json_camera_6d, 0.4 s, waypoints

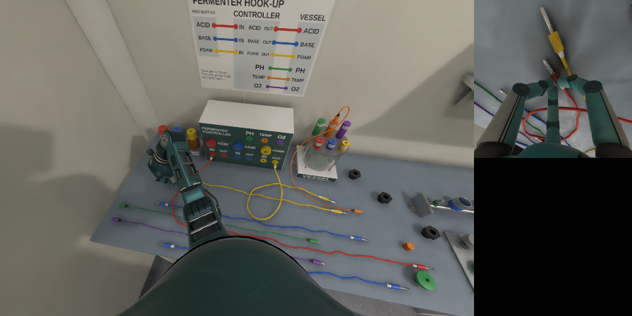R -282 99 772, -1 62 79, 96 -22 18, 6, tips 0 -8 152, 15 9 151, -7 4 153. Base. Camera 695, 0 -61 -79
{"arm": {"position": [-0.282, 0.099, 0.772], "rotation": [-0.283, -0.755, 0.591, 0.959, -0.220, 0.179], "gripper": 0.006, "thumb": [0.000, -0.008, 0.152], "index": [0.015, 0.009, 0.151], "middle": [-0.007, 0.004, 0.153]}, "base": [0.000, 0.000, 0.000]}

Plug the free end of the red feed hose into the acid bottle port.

{"arm": {"position": [-0.282, 0.100, 0.776], "rotation": [-0.286, -0.756, 0.589, 0.958, -0.225, 0.177], "gripper": 0.025, "thumb": [0.000, -0.021, 0.152], "index": [0.017, 0.010, 0.152], "middle": [-0.018, 0.011, 0.152]}, "base": [0.000, 0.000, -0.001]}
